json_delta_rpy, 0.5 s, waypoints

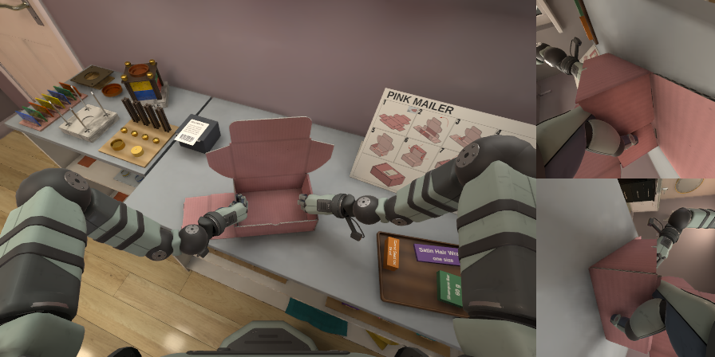R 511 -127 38, 65 11 -75, -8 99 7, 8, tips 16 30 103, 17 50 104, 4 51 104, -10 51 101. L 504 96 48, 86 8 -51, -11 99 -2, 0, tips 12 -34 104, 17 -43 106, 4 -44 105, -11 -44 103. Base. Head 0 54. Camera 121 1 711, 58 0 -81, 0 -100 0

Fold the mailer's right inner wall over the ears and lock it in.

{"right": {"position": {"x": -0.9, "y": -2.1, "z": -12.3}, "rotation": {"roll": -2.2, "pitch": -3.2, "yaw": 1.6}, "grip": 0.00, "thumb": {"thumb_x": 0.8, "thumb_y": 26.2, "thumb_z": -13.2}, "index": {"index_x": -0.3, "index_y": -14.0, "index_z": -6.0}, "middle": {"middle_x": -0.7, "middle_y": -5.8, "middle_z": -3.0}, "ring": {"ring_x": -0.1, "ring_y": -1.4, "ring_z": -1.1}}, "left": {"position": {"x": 1.8, "y": 1.6, "z": -5.0}, "rotation": {"roll": 0.1, "pitch": -0.4, "yaw": -0.4}, "thumb": {"thumb_x": 6.6, "thumb_y": -31.8, "thumb_z": -18.0}, "index": {"index_x": -1.1, "index_y": 20.9, "index_z": -11.0}, "middle": {"middle_x": -0.2, "middle_y": 8.9, "middle_z": -5.2}, "ring": {"ring_x": 1.1, "ring_y": 6.1, "ring_z": -3.0}}, "base": {"forward": -0.1, "left": 0.1, "turn_left": 0.0}}
